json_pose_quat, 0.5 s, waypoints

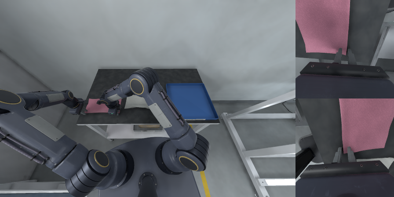R 419 165 774, 4 -1 -100, 98 -19 4, 17. L 466 416 774, 4 -1 -100, -98 19 -4, 17. Base. Camera 43 -10 1474, 55 -9 -83, -17 -99 0
{"right": {"position": [0.419, 0.165, 0.774], "rotation": [0.016, 0.771, 0.637, 0.013], "gripper": 0.017}, "left": {"position": [0.466, 0.416, 0.774], "rotation": [0.011, -0.637, 0.770, -0.018], "gripper": 0.017}, "base": [0.000, 0.000, 0.000]}

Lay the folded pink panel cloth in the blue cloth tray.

{"right": {"position": [0.427, 0.163, 0.771], "rotation": [0.014, 0.771, 0.637, 0.009], "gripper": 0.005}, "left": {"position": [0.474, 0.415, 0.772], "rotation": [0.008, -0.640, 0.768, -0.016], "gripper": 0.005}}
